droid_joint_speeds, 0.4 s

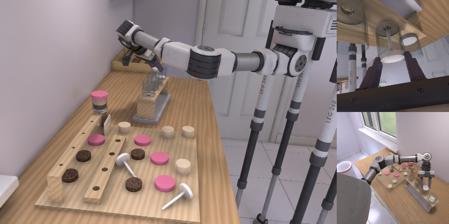R joints 0 91 84 81 46 93 -95, 535 -413 182, -69 -13 -71, 18 -98 0, 43. Torso joints 678. Base. Camera 1143 601 515, -51 -75 -42, -84 53 7

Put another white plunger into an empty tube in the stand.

[0.00, 0.00, 0.00, 0.00, 0.00, 0.00, 0.00, 0.47, 0.000, 0.000, 0.000, 0.000]
